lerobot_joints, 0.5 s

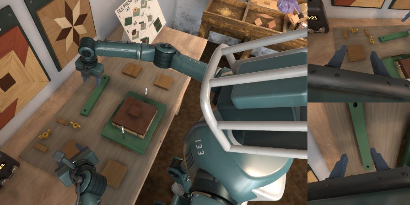R joints 86 14 -76 43 75 -89 -69, 654 -159 124, 13 2 -99, -98 -12 -13, 57. L joints 109 66 -114 131 40 -45 -112, 496 183 190, 76 -30 -57, -37 -93 0, 60. Torso joints 428. Base. Camera 174 301 848, 19 -54 -82, -91 -41 6
{"right_j1.pos": 85.5, "right_j2.pos": 14.0, "right_j3.pos": -75.7, "right_j4.pos": 43.3, "right_j5.pos": 74.8, "right_j6.pos": -88.9, "right_j7.pos": -69.0, "right_grip.pos": 52, "left_j1.pos": 108.7, "left_j2.pos": 65.5, "left_j3.pos": -114.1, "left_j4.pos": 131.2, "left_j5.pos": 40.5, "left_j6.pos": -45.5, "left_j7.pos": -111.9, "left_grip.pos": 55, "t1.pos": 428.1, "forward.pos": 0.0, "left.pos": 0.0, "turn_left.pos": 0.0}

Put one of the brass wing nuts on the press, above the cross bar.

{"right_j1.pos": 82.6, "right_j2.pos": 14.5, "right_j3.pos": -75.9, "right_j4.pos": 44.3, "right_j5.pos": 73.6, "right_j6.pos": -86.4, "right_j7.pos": -68.4, "right_grip.pos": 52, "left_j1.pos": 105.3, "left_j2.pos": 57.0, "left_j3.pos": -112.0, "left_j4.pos": 125.8, "left_j5.pos": 37.8, "left_j6.pos": -52.5, "left_j7.pos": -102.5, "left_grip.pos": 55, "t1.pos": 428.0, "forward.pos": 0.3, "left.pos": 0.2, "turn_left.pos": 0.0}
